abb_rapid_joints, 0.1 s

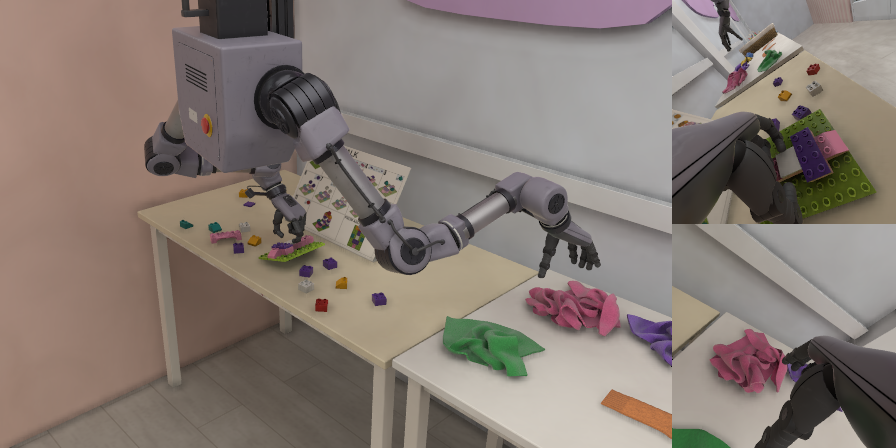R joints 23 23 87 24 -73 -1, 592 -425 195, 0 0 -100, 100 0 0, 96, tips 15 -12 123, 26 105 124, 5 106 125, -16 106 122, -40 102 103. L joints -25 35 111 67 -65 -64, 276 317 29, -3 -2 -100, -39 92 -1, 26, tips 15 -18 109, 23 -74 110, 5 -43 74, -11 -40 66, -27 -38 59. Torso joints 528. Base. Camera -551 -1328 910, 47 78 -41, 86 -51 1
T_ROB_R: MoveAbsJ [22.7,23.4,87.4,23.6,-73.3,-1.1], vmax, fine, tool0;
T_ROB_R: g_MoveTo 96.0;
T_ROB_R: Set_thumb [15.0,-12.1,123.1];
T_ROB_R: Set_index [25.9,105.4,124.4];
T_ROB_R: Set_middle [5.0,106.3,125.3];
T_ROB_R: Set_ring [-16.1,106.2,121.7];
T_ROB_R: Set_little [-39.7,102.0,103.2];
T_ROB_L: MoveAbsJ [-25.0,35.2,111.3,66.5,-65.0,-64.4], vmax, fine, tool0;
T_ROB_L: g_MoveTo 25.6;
T_ROB_L: Set_thumb [15.2,-18.1,108.6];
T_ROB_L: Set_index [23.4,-74.2,109.9];
T_ROB_L: Set_middle [5.0,-43.3,74.0];
T_ROB_L: Set_ring [-11.3,-40.4,65.6];
T_ROB_L: Set_little [-27.0,-37.5,59.2];
Set_torso [527.6];
Set_base [0.0,0.0,0.0];

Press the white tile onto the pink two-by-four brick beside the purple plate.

T_ROB_R: MoveAbsJ [22.8,23.3,87.3,23.6,-73.2,-1.1], vmax, fine, tool0;
T_ROB_L: MoveAbsJ [-23.9,35.4,110.7,66.9,-65.6,-64.3], vmax, fine, tool0;
T_ROB_L: g_MoveTo 25.5;
T_ROB_L: Set_thumb [15.2,-17.7,108.5];
T_ROB_L: Set_index [23.7,-74.1,109.5];
T_ROB_L: Set_middle [5.0,-43.3,73.4];
T_ROB_L: Set_ring [-11.4,-40.4,65.4];
T_ROB_L: Set_little [-27.3,-37.5,58.7];
Set_base [-0.1,0.1,0.0];
